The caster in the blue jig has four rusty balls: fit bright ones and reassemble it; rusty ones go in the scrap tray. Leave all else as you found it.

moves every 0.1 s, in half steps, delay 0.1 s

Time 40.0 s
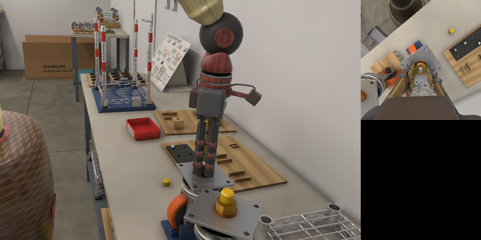C522 R521592409500600500524500597032e449446406

hold
hold
hold
hold
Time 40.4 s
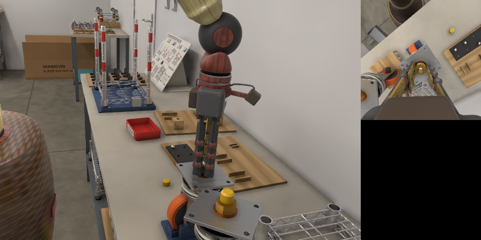C522 R521592409500600500524500597035e448446406

hold
R498498500500504500500
R498496500500538500500
R498496500500580500500
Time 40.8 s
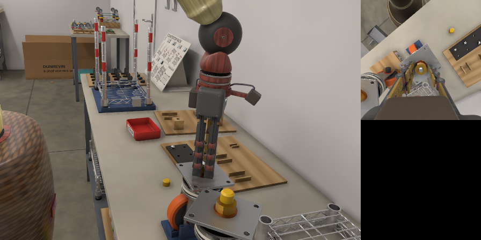C522 R521592409500600500525500597042e448446406

R498496500500610500500
R498498498500618500500
R498498498500618500500
R498498498500618500500
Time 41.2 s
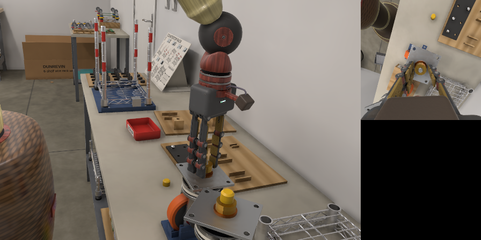C522 R521591409500600500579500562042e448446406

R498496500500618500500
R498496500500618500500
R498496500500618500500
R498498498500620500500
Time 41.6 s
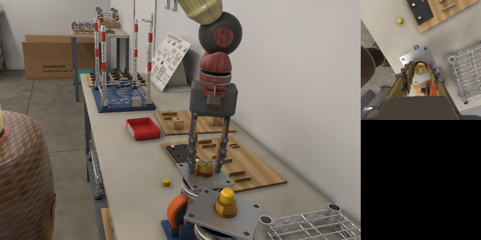C522 R521591409500600500600500495042e448446406

R498498498500620500500
R498498498500618500500
R498496500500618500500
R498496500500618500500
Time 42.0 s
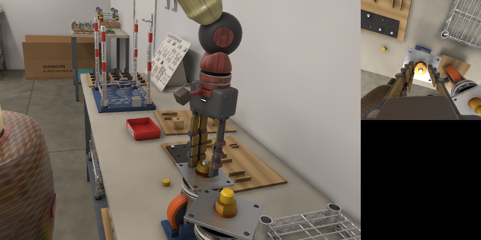C522 R521592409500600500555500417042e448446406

R498496500500618500500
R498498498500618500500
R498498498502618500500
R498496498502620500500
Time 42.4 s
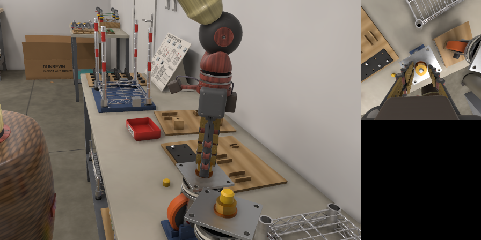C522 R521592409500600500477500403042e448446406

R498496500500620500500
R498496500500618500500
R498498500500618500500
R498496498500618500500
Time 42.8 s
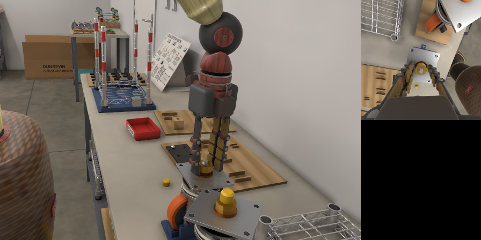C522 R521592409500600500413500451042e448446406

R498496498500618500500
R498496500500616500500
R498498500500582500500
R498498500500538500500
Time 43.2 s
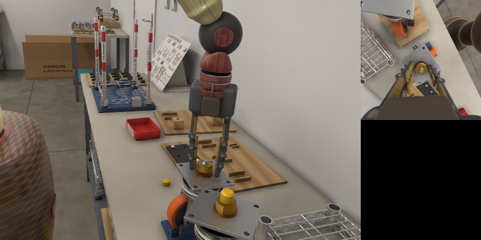C522 R521591409500600500405500530042e448446406

hold
hold
R498496498500498500482
hold
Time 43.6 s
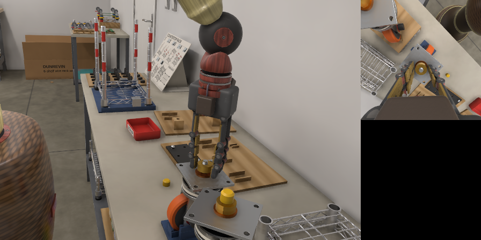C522 R521592409500600500411500546042e448446406

hold
R498498500
hold
hold
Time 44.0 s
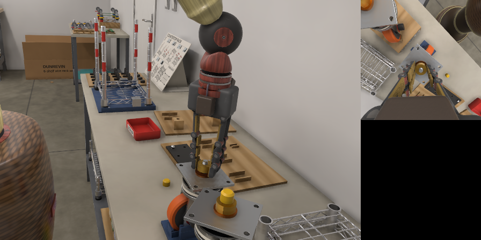C522 R521591409500600500411500545032e448446406

hold
hold
R500498498500498500500
R500496498500464500500
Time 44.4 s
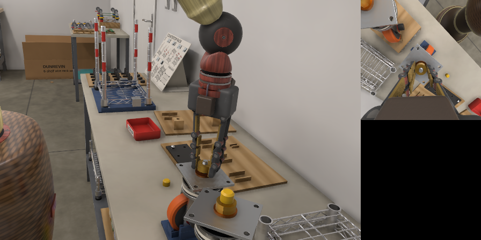C522 R521591409500600500411500545032e448446406

R500496498500420500500
R500496498500388498500
R500496498500380498500
R500496498500380500500
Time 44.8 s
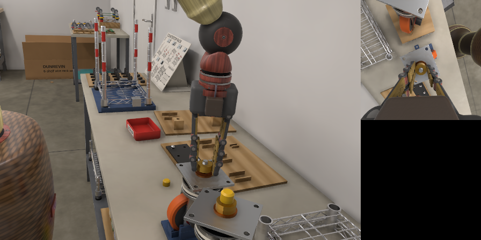C522 R521591409500600500400500491032e448446406

R500496498500380500500
R500496498502380498500
R500496498502380498500
R500496498500380498500
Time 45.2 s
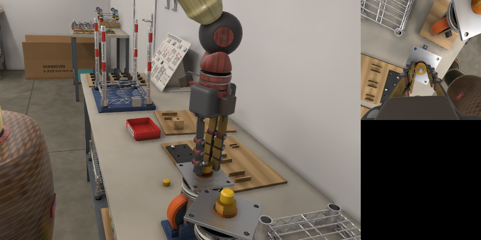C522 R521591409500600500439500421032e448446406

R500496500500380498500
R500496500500380500500
R500496500500382500500
R500496500502382498500
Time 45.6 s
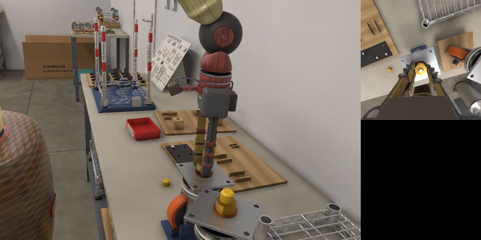C522 R521591409500600500516500401032e448446406

R500496500502380498500
R500496500502380498500
R500496500500380500500
R500496500500380500500
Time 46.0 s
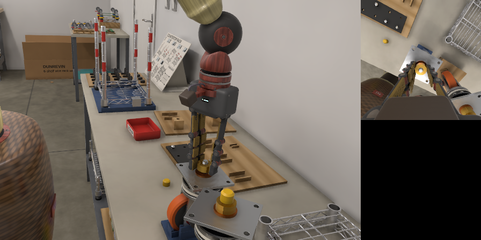C522 R521591409500600500583500445032e448446406

R500496500502380500500
R500496500502382500500
R500496500502382500500
R500496500502380500500
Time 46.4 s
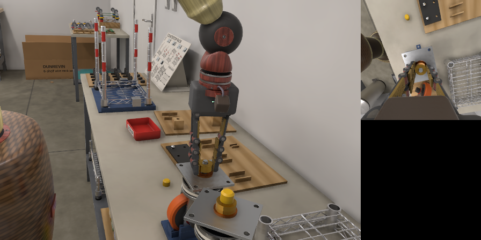C522 R521591409500600500597500523032e448446406

R500496500502380498500
R500496500500382498500
R500496500500384498500
R500494500500418498500
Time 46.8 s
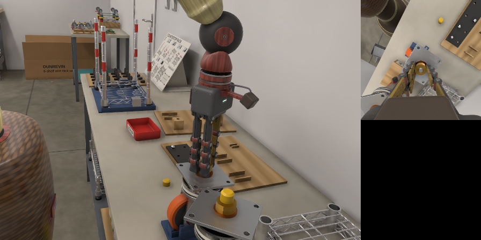C522 R521591409500600500549500587032e448446406

R500490500500462500500
Re508494499
R500492498
hold
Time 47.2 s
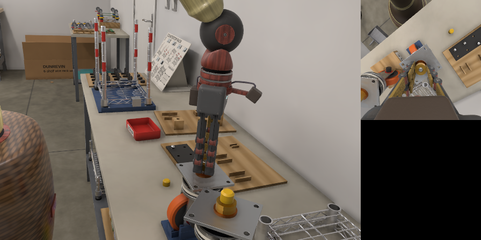C522 R521590409500600500524500597032e448446406

hold
R498482500
R498468500
R498448500502504498500
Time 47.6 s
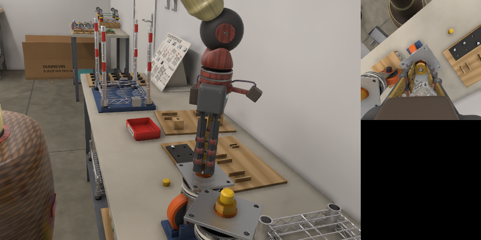C522 R521589409500600500524501597032e448445406

R496440502502510498500
R485444511500532500500
R475458520500560502500
R466476532500588502500
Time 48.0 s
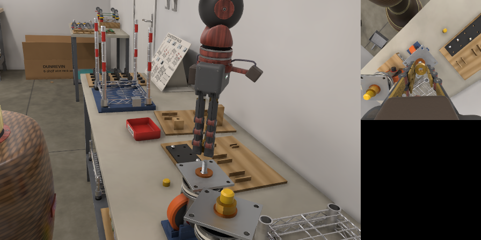C522 R519579411500600500538500593032e441441406

R459490540500608500500
R453504543500618500500
R453508543500620500500
R455518543502620502500
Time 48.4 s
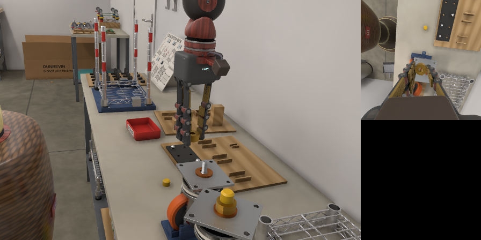C522 R512578419501600500591499542032e435438408

R455526541502622502500
R455540541502622500500
R453554541500620500500
R453578541500618500500
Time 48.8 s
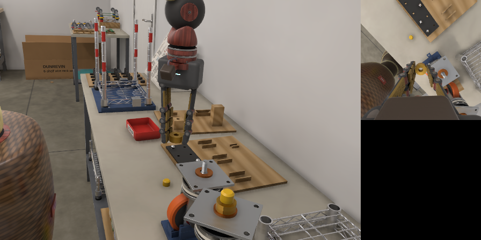C522 R504583427501600500596499471032e433438412

R458602537502612500500
R466622528502590500500
R475630518502566500500
R485626511502540500500
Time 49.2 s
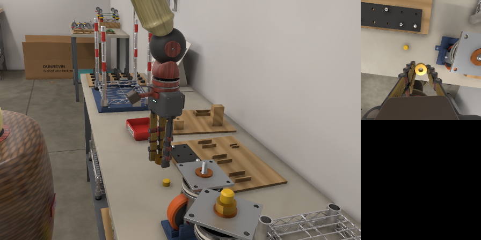C522 R495606435500600499546499411032e442446418

R490612503502522498500
R496588500
R496566498
R498544498
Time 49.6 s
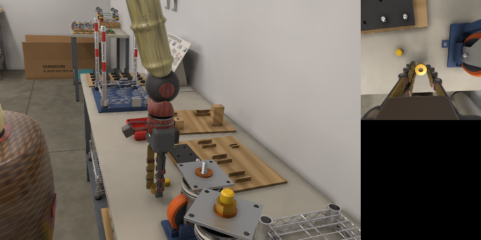C522 R494628437500600500532500405032e456460424

R498528498500500500500
R500512498
hold
R500502498
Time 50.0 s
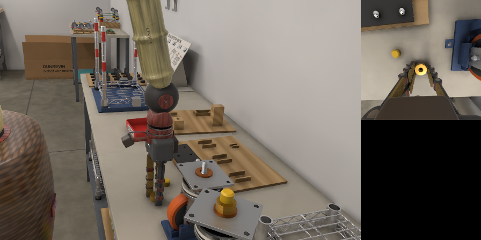C522 R494633437500600500532500405032e460466425

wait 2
R500500498500500500540
R500500498500500500540
R500500498500500500540
R500498498500500500540
R500488498500500500540
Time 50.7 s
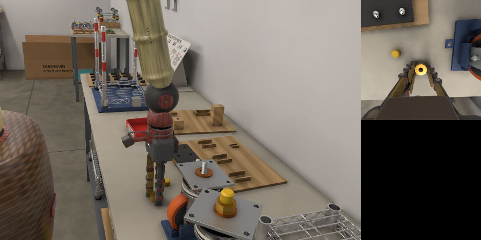C522 R494633437500600500532500405032e460466425

R498470498500500500540
R498438498500500500540
R496408498500500500540
R500378498500500500540
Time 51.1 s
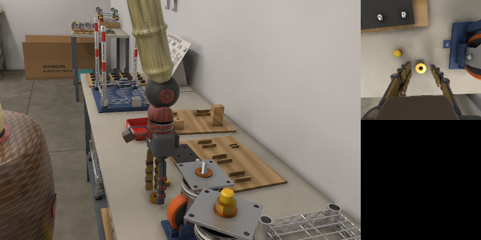C522 R494628437500600500532500405062e457461424

R500364498500500500540
R502360498500500500540
R504366494500500502540
R519384479
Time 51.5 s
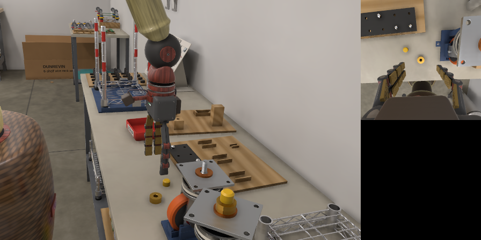C522 R494603436501600500532500405097e440445419

R539406458500502502500
R566434432
R586456413500504502500
R590480405
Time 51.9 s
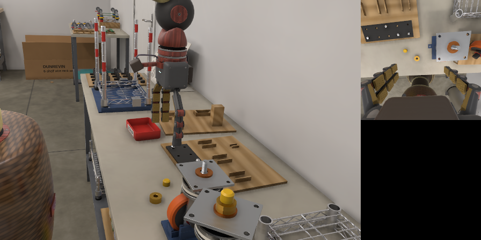C522 R501583429501600500532500405129e431438412

R584500411498504500500
R564524430
R543546451498502498500
R520568473
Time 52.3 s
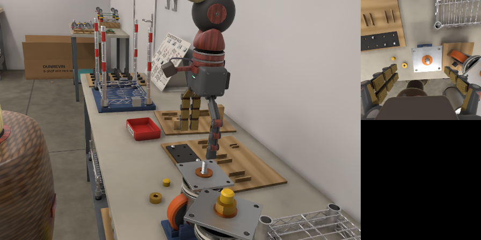C522 R518583413499600501530501404128e442442407

R509576489
R500566498
R498546500
R498522500
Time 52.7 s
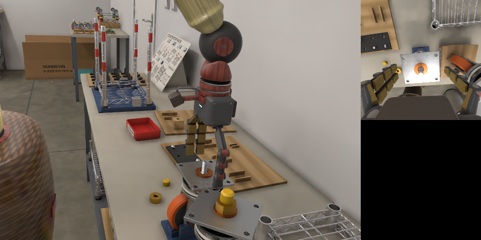C522 R521597409499600500529500404128e452449406

hold
hold
R498498498
hold
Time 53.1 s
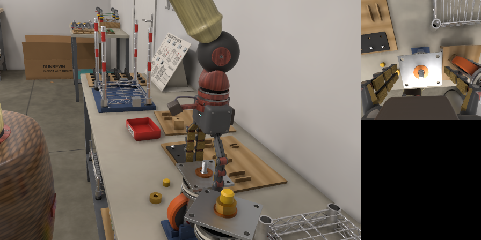C522 R521600410500600500529500404128e453450406

hold
hold
R498496500500500500475
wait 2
R498498498
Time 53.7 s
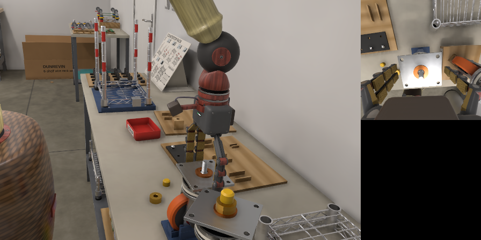C522 R521600410500600500529500404128e453450406

hold
hold
hold
hold
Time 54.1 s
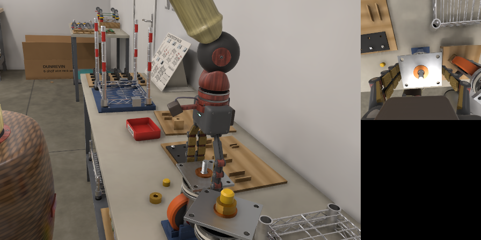C522 R521600409500600500529500404111e454451406

hold
R498496500500500500491
R498494500
R498488500
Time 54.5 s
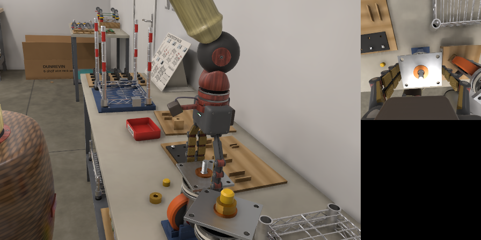C522 R521600410500600500529500404110e454450406

R498474498
R498456498
R498444500
R500436500
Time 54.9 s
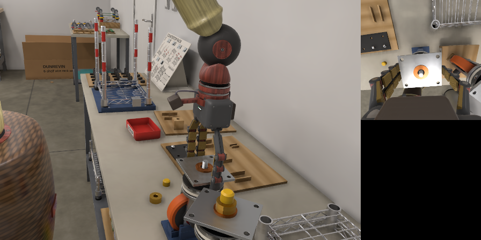C522 R521596409500600500529500404110e451449406

R502440506
R505448516
R510462535
R517472555500498500500
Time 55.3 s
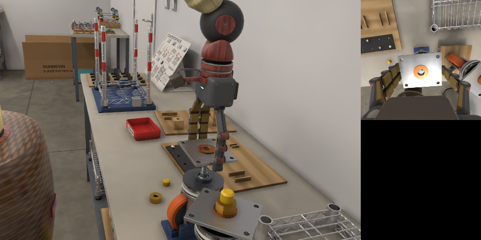C522 R521585412500600500529500404110e446444406

R523482576
R526490592
R533496608500498500500
R536500623
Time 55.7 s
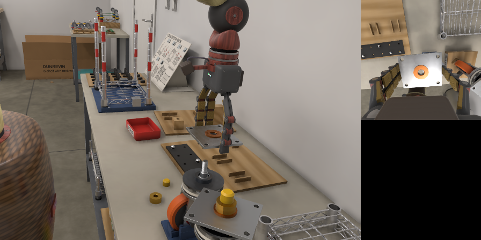C522 R527583428500600499530499405110e447445412

R540506631502496498500
R542512633
R542520633
R542530633502498498500
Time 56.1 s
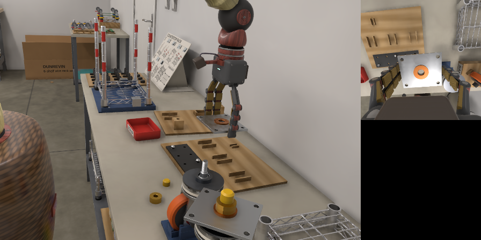C522 R535586454500600499532499405110e455451424

R538544627502496500500
R537556619
R532570604
R527580586
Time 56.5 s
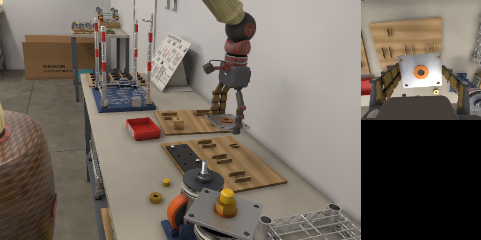C522 R543597480499600499533499406110e465464439

R520588565504498496500
R515594545
R508592527
R505582512
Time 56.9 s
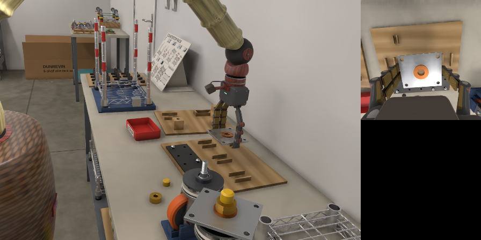C522 R547616493500600499534500406110e473481450

R502568502
R500552498
R498536496500500500500
R498522496
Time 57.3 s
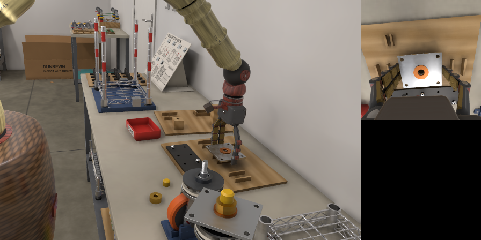C522 R547630495500600500534500406110e477492453

R498512496
hold
hold
R498498498
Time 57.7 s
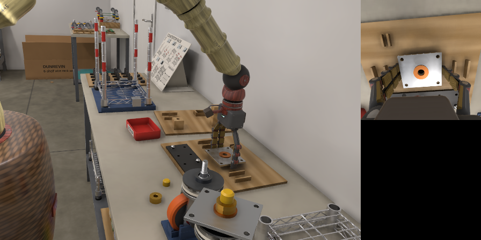C522 R547633494500600500534500406110e478495453

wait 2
R498500498500500500510
R498498498
hold
R498496498
R498486498
R498468496
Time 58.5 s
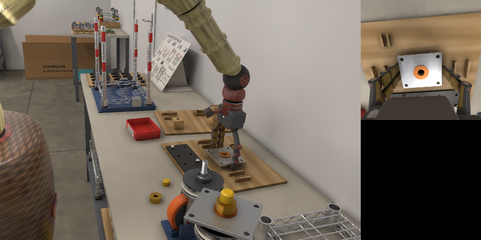C522 R547633494500600500534500406115e478495453

R498436494
R495408490
R491382477
R485374457500498500500
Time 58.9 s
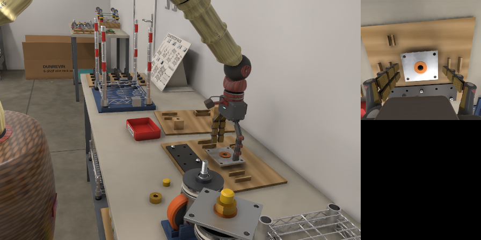C522 R547622494500600500534500406120e475487452

R480376433
R471388412500496502500
R466408396
R463424383498496502500
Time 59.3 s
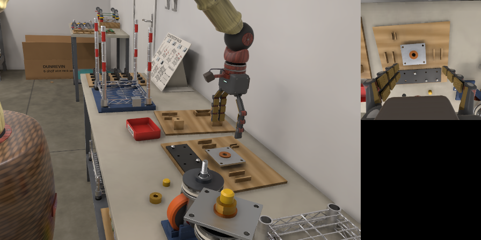C522 R544601485501600501535500406120e467468442

R460442373498496502500
R458452369498496502500
R454464365498496502500
R454474363498496502500
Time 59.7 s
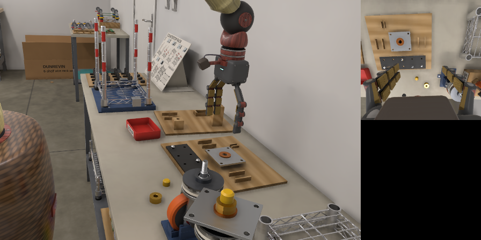C522 R536586458501600501538500408120e457454428

R457482361498496502500
R457488361498496502500
R458494367498496502500
R460502377498496500500
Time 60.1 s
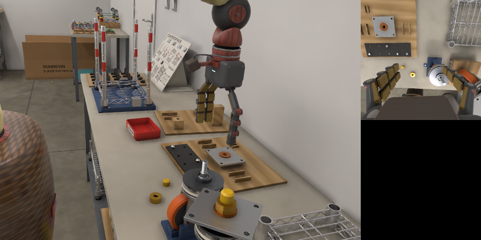C522 R528583431501600501541501409120e448446415

R466518402
R474534428498498502500
R486552461498498502500
R495564484
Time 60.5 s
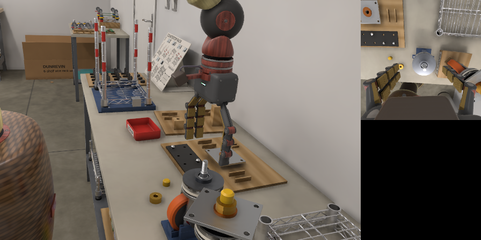C522 R521586411500600501543501410120e445444406

R496558496
R498540498
R496518498
R496506500
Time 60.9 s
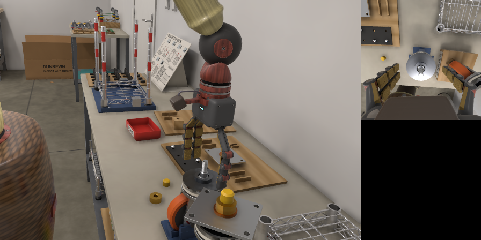C522 R521597410500600500543500410120e451449406

R498498500
hold
hold
R498498498500500500460
